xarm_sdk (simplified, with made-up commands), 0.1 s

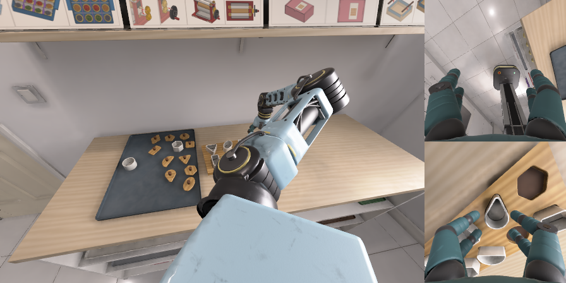R 42 -728 70, -1 0 -100, -99 10 1, 49, tips 19 -33 131, 19 32 131, -19 33 131, -19 -33 131. L 544 190 312, 0 0 -100, 0 -100 0, 112, tips 19 66 131, 19 -66 131, -19 -66 131, -19 66 131. Base. Head -70 42. Camera 80 -81 578, 25 -70 -67, -94 -34 0
right.set_servo_cartesian([42.0, -728.3, 70.2, 179.3, -0.3, -96.0])
right.set_gripper_position(375)
right.move_thumb(18.5, -33.0, 131.2)
right.move_index(18.6, 32.5, 130.5)
right.move_middle(-18.6, 32.5, 130.8)
right.move_ring(-18.6, -32.9, 130.8)
left.set_servo_cartesian([544.4, 189.8, 311.8, -179.9, 0.1, 0.0])
left.set_gripper_position(850)
left.move_thumb(18.6, 66.1, 131.0)
left.move_index(18.6, -66.1, 131.0)
left.move_middle(-18.6, -66.1, 131.0)
left.move_ring(-18.6, 66.1, 131.0)
base.move(0.0, 0.0, 0.0)
head.move(-70.2, 42.0)

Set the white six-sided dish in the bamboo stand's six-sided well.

right.set_servo_cartesian([81.7, -711.6, 87.6, 179.6, -1.4, -99.3])
right.set_gripper_position(378)
right.move_thumb(18.7, -33.0, 131.2)
right.move_index(18.6, 33.3, 130.5)
right.move_middle(-18.6, 33.3, 130.8)
right.move_ring(-18.6, -33.5, 130.8)
left.set_servo_cartesian([544.6, 189.8, 311.8, -179.9, 0.1, 0.0])
base.move(0.1, 0.1, 0.0)
